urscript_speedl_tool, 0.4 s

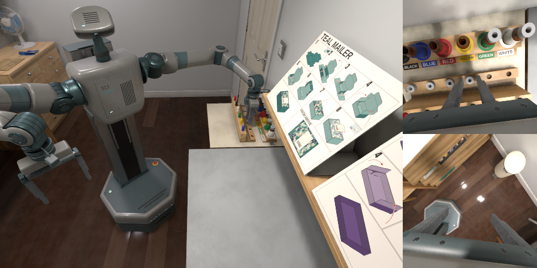R -456 620 430, 0 100 0, -73 0 -68, 128. L 288 814 1047, 0 100 0, 3 0 -100, 39. Base. Camera 856, 0 66 75, 100 0 0

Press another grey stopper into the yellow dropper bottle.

speedl(in_tool([0.000, 0.000, 0.000, 0.00, 0.00, 0.00]), a=5) # right
rq_move(0) # right
speedl(in_tool([0.001, 0.000, 0.006, 0.00, 0.00, 0.00]), a=5) # left
rq_move(178) # left
set_base([0.000, 0.000, 0.000])
